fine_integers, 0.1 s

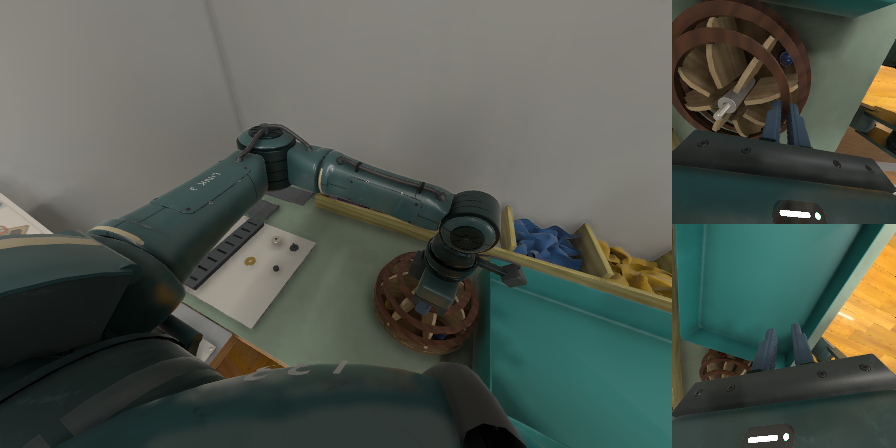R 349 -343 1032, 1 0 -100, -81 -59 -1, 21. L 360 -22 928, 0 0 -100, -99 11 0, 10. Base. Head 26 43. Camera 104 36 1322, 66 32 -68, 44 -90 0
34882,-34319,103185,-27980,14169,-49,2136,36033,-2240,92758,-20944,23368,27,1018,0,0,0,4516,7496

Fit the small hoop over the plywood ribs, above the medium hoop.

34895,-34322,103173,-27992,14173,-41,2136,36024,-2224,92665,-20937,23362,51,2118,3,0,-1,4500,7468
